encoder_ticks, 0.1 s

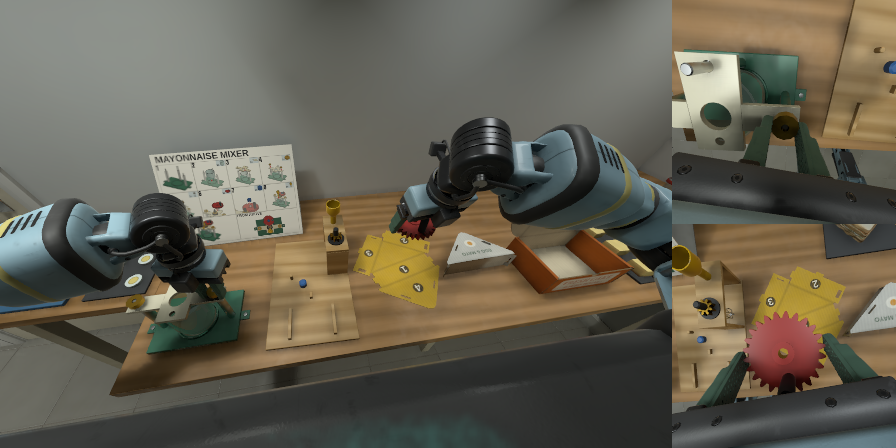R joints 87 55 -67 127 -108 96 61, 421 -228 249, 37 3 -93, 12 -99 1, 89. L joints 87 51 -85 119 -98 90 59, 382 219 138, 0 1 -100, -16 -99 -1, 28. Torso joints 512. Base. Head -8 44. Camera 101 -11 581, 71 -10 -70, -14 -99 0
3037,2669,1288,3498,825,3135,2747,89,3041,2625,1080,3401,927,3077,2714,28,512,0,0,2048,1956,2549

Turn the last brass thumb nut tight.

3038,2670,1289,3500,826,3136,2748,78,3060,2627,1057,3407,936,3068,2414,24,512,0,0,2048,1957,2548
